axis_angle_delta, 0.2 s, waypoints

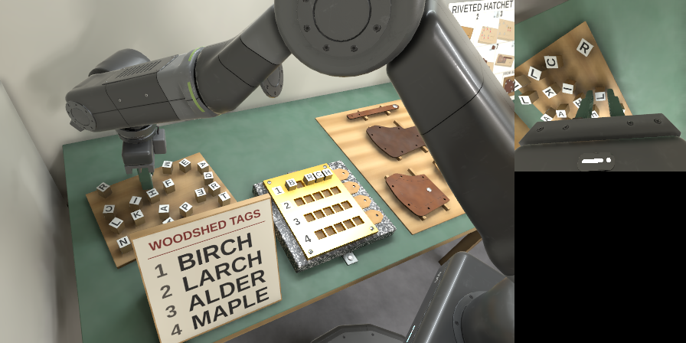R 711 151 32, 0 0 -100, 78 -63 0, 26. Base. Camera 300 381 554, 37 -57 -74, -76 -64 10

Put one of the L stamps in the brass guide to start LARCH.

position: 0.0 0.0 0.1; rotation: 0.10 -0.23 0.97 0.4; gripper: 0.0
base: 0.0 0.0 0.0
